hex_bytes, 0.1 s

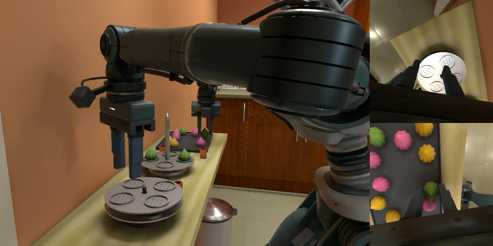R 82 273 1110, 0 98 21, 100 0 -1, 32. L -102 185 483, -2 100 1, -65 -2 76, 46. Base. Camera 1188, 0 21 98, 100 -1 0

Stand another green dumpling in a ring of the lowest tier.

7747E46FB800800800B9D800800800800800800945800800800
